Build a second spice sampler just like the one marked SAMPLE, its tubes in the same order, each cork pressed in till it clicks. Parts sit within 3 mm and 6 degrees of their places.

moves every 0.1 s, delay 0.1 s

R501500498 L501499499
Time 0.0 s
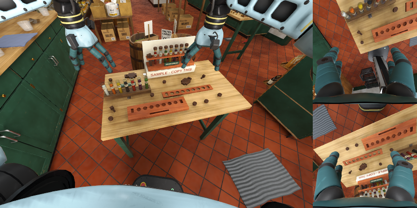C553 R544567353500600500401500512111t519434631i519566631m481566631r481434631e581524286 L439564346500600500599500488112t519566631i519434631m481434631r481566631e395523284 E507552

B502499501
B508496505
L501500499 B516491511
B524487516
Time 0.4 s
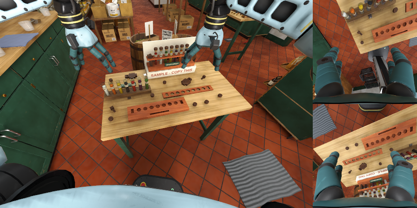C552 R544567353500600500401500512111t519434631i519566631m481566631r481434631e581524287 L439564347500600500599500488112t519566631i519434631m481434631r481566631e396523286 E507552

R503501502 B532483521
B539480525
B545477529
B549475532
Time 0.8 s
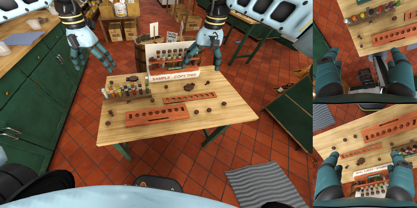C553 R544567353500600500401500513111t519434631i519566631m481566631r481434631e580524284 L439565347500600500599500488112t519566631i519434631m481434631r481566631e395523284 E507552

B553473535
B555472536
B557471537
B557472537
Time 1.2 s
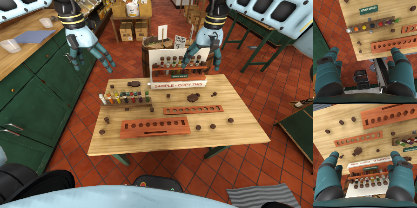C553 R544567353500600500401500512111t519434631i519566631m481566631r481434631e581524287 L439564346500600500599500488112t519566631i519434631m481434631r481566631e395523285 E507552

B555472536
B552473534
B549475532
B544478528
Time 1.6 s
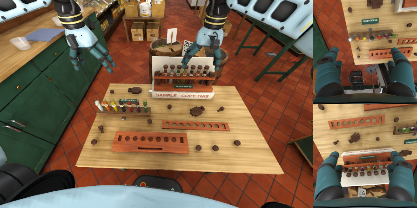C553 R544567352500600500401500512111t519434631i519566631m481566631r481434631e580524283 L439565346500600500599500488112t519566631i519434631m481434631r481566631e394523283 E507552

B538480524
L499499498 B531484520
B524488516
B515492511
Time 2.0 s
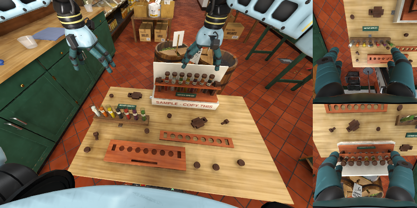C553 R544567352500600500401500512111t519434631i519566631m481566631r481434631e580524284 L439564346500600500599500488112t519566631i519434631m481434631r481566631e394522283 E507552

B507496505
hold
hold
hold
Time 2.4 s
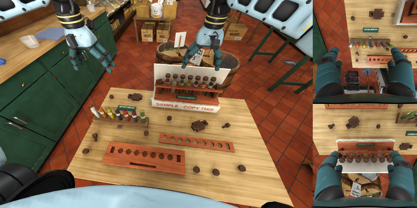C553 R544567352500600500401500512111t519434631i519566631m481566631r481434631e581524286 L439564346500600500599500488112t519566631i519434631m481434631r481566631e395523284 E507552

hold
hold
hold
hold
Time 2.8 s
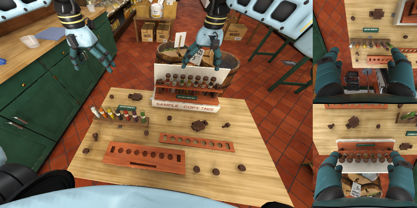C553 R544567352500600500401500512111t519434631i519566631m481566631r481434631e581524286 L439564346500600500599500488112t519566631i519434631m481434631r481566631e395523284 E507552

hold
L504511505500492500500t500490500i500510500m500510500r500490500
L508525513500482500500t500488500i500512500m500512500r500488500
L513543522500471500500t500489500i500512500m500512500r500488500
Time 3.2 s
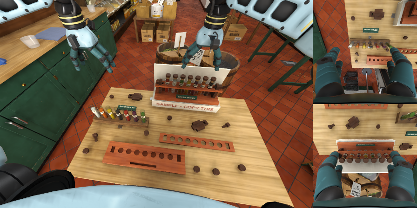C553 R544567353500600500401500512111t519434631i519566631m481566631r481434631e581524287 L440566347500600500600500491107t519561632i519438632m481438632r481562632e395523285 E507552

L516554527500463500500t500489500i500511500m500511500r500489500
L518562531501458500500t500489500i500511500m500511500r500489500
L518564532501456500500t500498500i500501500m500501500r500499500e528514529
L519566532501455500500t500494500i500511500m500511500r500489500
